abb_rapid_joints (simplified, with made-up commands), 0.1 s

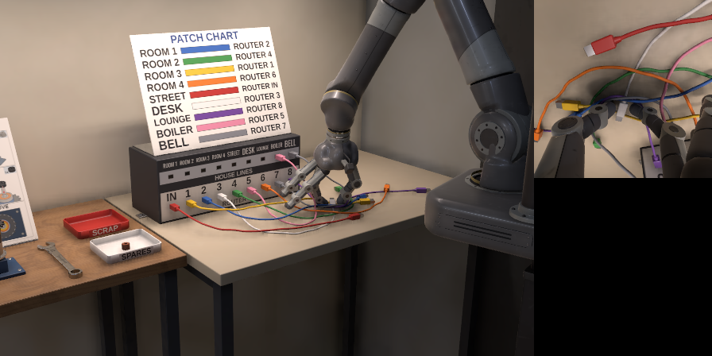R joints 12 23 10 127 -37 27 -34, 516 -60 25, 15 -14 -98, 64 77 -1, 23, tips 0 -25 176, 30 124 157, 0 21 179, -30 124 157. Torso joints 772. Base. Camera -402 1374 604, 59 -75 -29, -78 -62 0
MoveAbsJ [11.6,23.3,9.6,127.4,-36.7,27.0,-33.5], v10, fine, tool0;
g_MoveTo 22.5;
Set_thumb [0.0,-24.5,176.3];
Set_index [30.3,124.2,157.4];
Set_middle [0.0,21.3,178.6];
Set_ring [-30.3,124.2,156.9];
Set_torso [772.2];
Set_base [0.0,0.0,0.0];

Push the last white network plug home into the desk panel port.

MoveAbsJ [6.7,23.2,6.3,128.1,-38.9,27.2,-26.2], v200, fine, tool0;
g_MoveTo 23.9;
Set_thumb [0.0,-24.5,177.3];
Set_index [30.3,124.5,157.1];
Set_middle [0.0,22.2,177.9];
Set_ring [-30.3,124.4,156.4];
Set_base [0.2,0.0,0.0];
